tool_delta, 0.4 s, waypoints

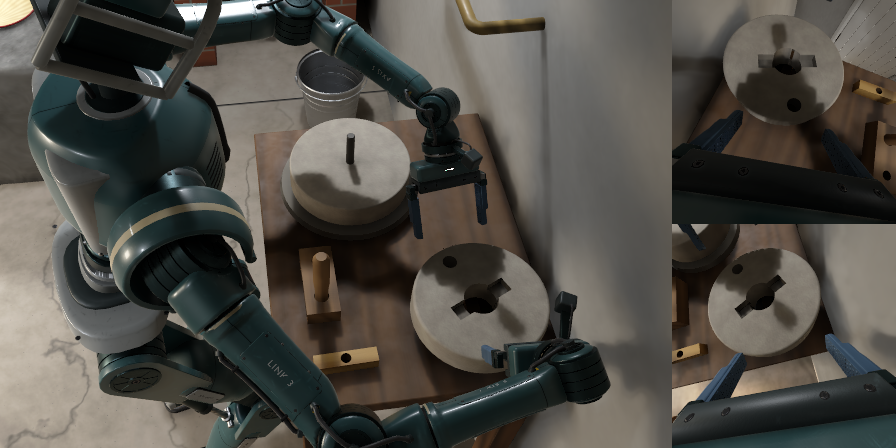R 304 1019 494, -6 83 56, 100 1 9, 110. L 213 1031 743, 16 80 -58, -96 0 -27, 110. Base. Camera 1148, 1 81 58, 100 -1 0

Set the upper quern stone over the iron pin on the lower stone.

R484499521512501480500 L497494520502497499500 B500500500
